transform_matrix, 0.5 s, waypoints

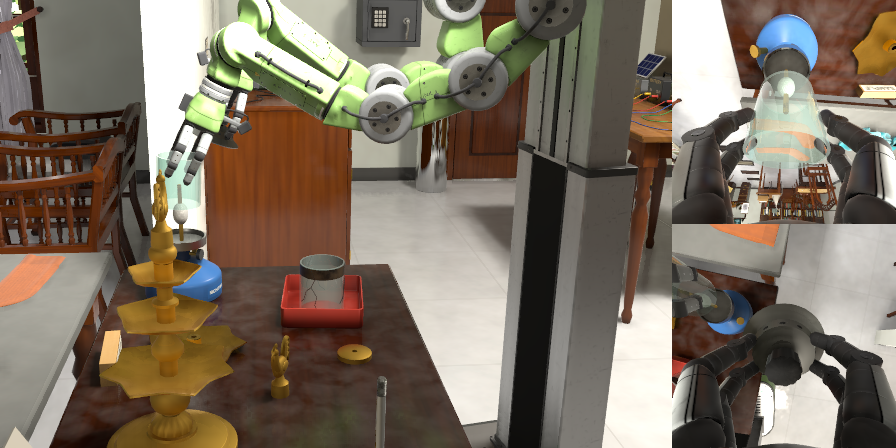R 580 -261 301, 37 -4 -93, 3 -100 6, 57, tips 18 -37 146, 18 36 146, -18 37 146, -18 -37 146. L 678 -85 257, 44 -6 -90, 12 99 -1, 71, tips 18 46 147, 18 -41 147, -18 -40 147, -18 46 147. Base. Camera 813 1455 633, -26 -92 -30, -96 27 1
right matrix: 0.929 0.033 0.369 0.580 0.053 -0.998 -0.043 -0.261 0.366 0.060 -0.929 0.301; gripper: 0.057; thumb: 0.018 -0.037 0.146; index: 0.018 0.036 0.146; middle: -0.018 0.037 0.146; ring: -0.018 -0.037 0.146
left matrix: -0.892 0.121 0.436 0.678 0.105 0.993 -0.060 -0.085 -0.440 -0.008 -0.898 0.257; gripper: 0.071; thumb: 0.018 0.046 0.147; index: 0.018 -0.041 0.147; middle: -0.018 -0.040 0.147; ring: -0.018 0.046 0.147
base: 0.000 0.000 0.000

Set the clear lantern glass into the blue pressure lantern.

right matrix: 0.929 0.033 0.369 0.580 0.053 -0.998 -0.043 -0.260 0.367 0.060 -0.928 0.302; gripper: 0.043; thumb: 0.018 -0.009 0.138; index: 0.022 -0.003 0.133; middle: -0.014 -0.002 0.133; ring: -0.014 0.002 0.133
left matrix: -0.862 0.122 0.492 0.675 0.101 0.993 -0.069 -0.085 -0.497 -0.010 -0.868 0.199; gripper: 0.056; thumb: 0.018 0.034 0.146; index: 0.018 -0.017 0.142; middle: -0.018 -0.016 0.142; ring: -0.018 0.016 0.142
